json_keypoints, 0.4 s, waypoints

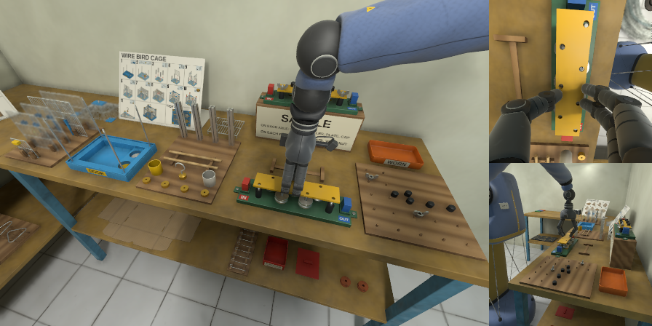R 593 56 82, 0 1 -100, -100 -9 0, 32, tips 0 -26 177, 15 29 177, -15 28 179. Camera 135 27 545, 69 27 -67, 36 -93 0
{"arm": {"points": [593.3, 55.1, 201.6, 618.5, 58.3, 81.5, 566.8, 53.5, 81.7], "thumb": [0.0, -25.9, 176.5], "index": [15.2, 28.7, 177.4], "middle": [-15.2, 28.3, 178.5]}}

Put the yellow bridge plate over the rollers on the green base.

{"arm": {"points": [592.2, 55.2, 191.8, 610.9, 57.6, 71.9, 573.8, 54.0, 71.8], "thumb": [0.0, -5.3, 168.6], "index": [15.2, 15.9, 173.4], "middle": [-15.2, 11.1, 172.6]}}
